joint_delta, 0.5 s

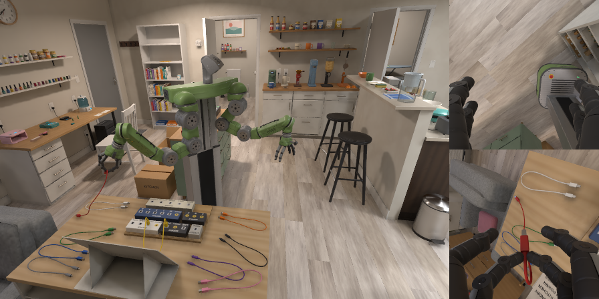R joints 90 -5 71 77 43 -152 -107, 4 -675 1130, -31 -44 -84, 29 80 -52, 56, tips 18 -41 147, 18 31 150, -18 10 146, -18 -8 145. L joints 34 -40 95 62 71 -160 127, 362 385 983, 0 0 -100, 0 -100 0, 126, tips 18 74 147, 18 -74 147, -18 -74 147, -18 74 147. Torso joints 736. Base. Camera 1344 -870 1775, -73 54 -43, 61 79 -4

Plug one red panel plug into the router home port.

R488312540533645622657499t500499500i500500500m500488494r500512494 L501500501499501500500500 B500500500
